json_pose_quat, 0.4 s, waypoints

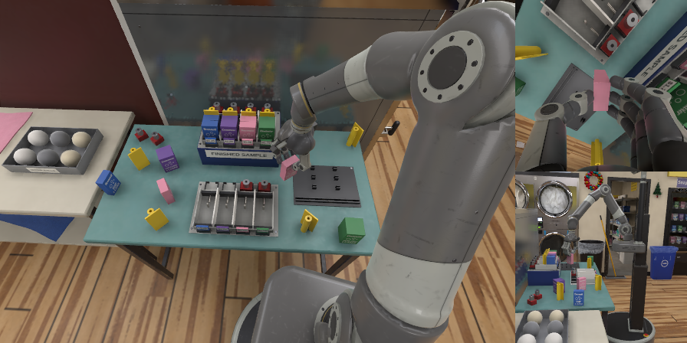R 525 200 1024, 5 5 -100, 64 76 7, 22, tips 0 -23 176, 30 23 178, 0 22 178, -30 22 178. Base. Head 15 56. Camera 9 176 1704, 54 15 -83, 27 -96 0
{"arm": {"position": [0.525, 0.200, 1.024], "rotation": [0.016, 0.343, 0.938, 0.033], "gripper": 0.022, "thumb": [0.000, -0.023, 0.176], "index": [0.030, 0.023, 0.178], "middle": [0.000, 0.022, 0.178], "ring": [-0.030, 0.022, 0.178]}, "base": [0.000, 0.000, 0.000], "head": [0.270, 0.978]}

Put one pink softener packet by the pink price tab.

{"arm": {"position": [0.394, 0.275, 1.036], "rotation": [0.023, 0.536, 0.843, 0.032], "gripper": 0.009, "thumb": [0.000, -0.010, 0.170], "index": [0.030, 0.016, 0.176], "middle": [0.000, 0.012, 0.175], "ring": [-0.030, 0.015, 0.176]}}
